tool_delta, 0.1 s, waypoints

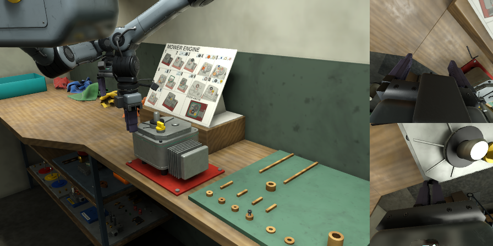R -192 376 1010, -1 100 0, 53 0 -85, 12. L -304 328 1286, 0 100 0, 94 0 -34, 94. Base. Camera 521, -1 34 94, 100 4 0

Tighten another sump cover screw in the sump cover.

R502494500500499571495 L500500500 B500500500
